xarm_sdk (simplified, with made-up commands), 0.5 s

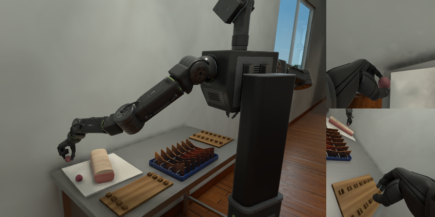R 437 -369 191, 18 19 -97, 68 68 26, 15, tips 13 26 105, 18 54 105, 4 53 105, -11 54 102, -24 55 91. L 452 660 88, 0 0 -100, -65 -76 0, 16, tips 12 -20 104, 13 -60 106, 6 -37 56, -8 -34 50, -18 -33 45. Base. Camera -632 696 572, 87 -44 -23, -45 -89 2
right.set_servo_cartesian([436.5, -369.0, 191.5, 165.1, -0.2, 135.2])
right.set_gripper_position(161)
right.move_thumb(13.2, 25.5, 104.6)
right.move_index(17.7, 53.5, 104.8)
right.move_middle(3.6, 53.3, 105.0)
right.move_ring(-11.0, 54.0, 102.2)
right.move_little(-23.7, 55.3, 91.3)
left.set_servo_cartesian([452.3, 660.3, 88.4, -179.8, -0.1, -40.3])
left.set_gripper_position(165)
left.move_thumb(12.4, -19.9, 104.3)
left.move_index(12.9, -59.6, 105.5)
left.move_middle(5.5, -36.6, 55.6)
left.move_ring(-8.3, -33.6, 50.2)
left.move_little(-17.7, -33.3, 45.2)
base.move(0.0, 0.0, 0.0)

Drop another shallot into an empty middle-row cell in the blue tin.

right.set_servo_cartesian([437.0, -369.0, 191.3, 165.1, -0.2, 135.2])
right.move_thumb(13.2, 25.3, 104.6)
right.move_middle(3.6, 53.4, 105.0)
right.move_ring(-11.0, 54.2, 102.3)
right.move_little(-23.6, 55.3, 91.2)
left.set_servo_cartesian([453.3, 660.4, 93.0, -179.9, 0.0, -40.3])
left.set_gripper_position(10)
left.move_thumb(12.7, -27.7, 102.6)
left.move_index(13.7, -51.4, 104.1)
left.move_middle(5.5, -37.1, 54.5)
left.move_ring(-8.3, -34.6, 49.0)
left.move_little(-17.2, -34.3, 44.0)
base.move(0.0, -0.1, 0.0)
